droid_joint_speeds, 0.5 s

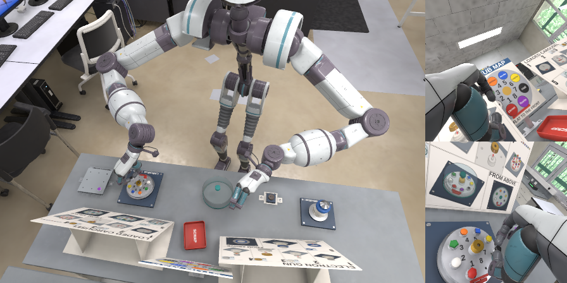R joints 75 51 -73 110 28 -84 85, 719 -251 49, 4 -4 -100, 90 -43 6, 3, tips 24 41 133, 29 72 136, 9 56 78. L joints 40 64 -44 125 -28 -40 88, 701 249 174, 76 -13 -64, -63 12 -77, 14, tips 24 -34 133, 26 -83 136, 9 -54 93. Torso joints 513. Camera 1058 344 1104, -53 -26 -81, -42 91 -2

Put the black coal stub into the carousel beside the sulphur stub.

[-0.03, -0.01, -0.01, -0.03, -0.03, 0.03, 0.01, 1.00, 0.000, 0.000, 0.000, 0.000, 0.000, 0.000, 0.000, 0.000, 0.000, 0.00, 0.00, 0.00, 0.00, 0.00, 0.00, 0.00, 0.88, 0.000, 0.000, 0.000, 0.000, 0.000, 0.000, 0.000, 0.000, 0.000, 0.000]
